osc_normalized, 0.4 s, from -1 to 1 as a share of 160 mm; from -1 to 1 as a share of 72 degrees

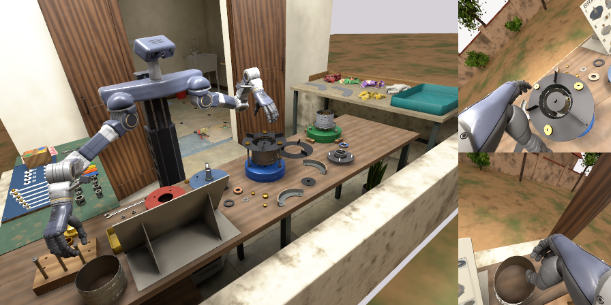R 614 -520 207, 24 21 -95, 74 -67 4, 27, tips 15 27 124, 21 69 125, 4 68 125, -12 68 122, -27 69 109. L 366 410 294, 0 -1 -100, -100 8 0, 96, tips 15 25 116, 22 -119 117, 4 -120 118, -12 -120 113, -28 -116 93. Base. Camera 1359 -395 782, -76 45 -47, 54 83 -9

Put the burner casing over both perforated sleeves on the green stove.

[0.330, -0.146, -0.383, 0.069, -0.035, -0.186, 0.58, 0.001, -0.016, 0.003, 0.000, -0.002, 0.000, 0.000, -0.007, -0.003, 0.000, 0.000, 0.000, 0.000, 0.000, 0.000, 0.000, 0.000, 0.000, 0.000, 0.000, 0.000, -1.00, 0.000, 0.000, 0.000, 0.000, 0.000, 0.000, 0.000, 0.000, 0.000, 0.000, 0.000, 0.000, 0.000, 0.000, 0.000, 0.000, 0.000, 0.000]
